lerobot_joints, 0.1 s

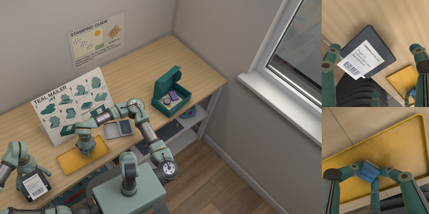R joints 100 7 -91 102 -114 107 20, 412 48 873, 0 0 -100, -76 -65 0, 30, tips 0 -38 149, 12 9 146, -14 7 147. L joints 124 67 -100 119 -113 128 8, 370 344 974, 0 -1 -100, 100 0 0, 142, tips 0 82 147, 71 -41 147, -71 -41 147. Torso joints 226. Base. Camera -384 247 2360, 47 -39 -79, -52 -85 11
{"right_j1.pos": 100.1, "right_j2.pos": 7.4, "right_j3.pos": -91.0, "right_j4.pos": 102.1, "right_j5.pos": -114.2, "right_j6.pos": 106.6, "right_j7.pos": 19.8, "right_grip.pos": 21, "right_thumb_x.pos": 0.0, "right_thumb_y.pos": -37.9, "right_thumb_z.pos": 149.1, "right_index_x.pos": 12.0, "right_index_y.pos": 8.7, "right_index_z.pos": 146.4, "right_middle_x.pos": -14.5, "right_middle_y.pos": 7.4, "right_middle_z.pos": 146.5, "left_j1.pos": 124.3, "left_j2.pos": 67.2, "left_j3.pos": -100.1, "left_j4.pos": 119.2, "left_j5.pos": -113.2, "left_j6.pos": 127.8, "left_j7.pos": 7.7, "left_grip.pos": 100, "left_thumb_x.pos": 0.0, "left_thumb_y.pos": 81.8, "left_thumb_z.pos": 146.9, "left_index_x.pos": 71.2, "left_index_y.pos": -41.3, "left_index_z.pos": 147.1, "left_middle_x.pos": -71.3, "left_middle_y.pos": -40.7, "left_middle_z.pos": 146.8, "t1.pos": 226.4, "forward.pos": 0.0, "left.pos": 0.0, "turn_left.pos": 0.0}

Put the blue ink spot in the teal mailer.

{"right_j1.pos": 104.6, "right_j2.pos": 8.8, "right_j3.pos": -88.8, "right_j4.pos": 102.0, "right_j5.pos": -110.6, "right_j6.pos": 109.6, "right_j7.pos": 17.3, "right_grip.pos": 11, "right_thumb_x.pos": 0.0, "right_thumb_y.pos": -26.2, "right_thumb_z.pos": 146.7, "right_index_x.pos": 9.3, "right_index_y.pos": -0.6, "right_index_z.pos": 143.3, "right_middle_x.pos": -12.8, "right_middle_y.pos": 0.0, "right_middle_z.pos": 144.5, "left_j1.pos": 124.4, "left_j2.pos": 67.2, "left_j3.pos": -100.1, "left_j4.pos": 119.3, "left_j5.pos": -113.2, "left_j6.pos": 127.8, "left_j7.pos": 7.7, "left_grip.pos": 100, "left_thumb_x.pos": 0.0, "left_thumb_y.pos": 81.3, "left_thumb_z.pos": 147.1, "left_index_x.pos": 70.6, "left_index_y.pos": -40.9, "left_index_z.pos": 147.2, "left_middle_x.pos": -71.1, "left_middle_y.pos": -40.2, "left_middle_z.pos": 146.9, "t1.pos": 226.5, "forward.pos": 0.0, "left.pos": 0.2, "turn_left.pos": 0.0}
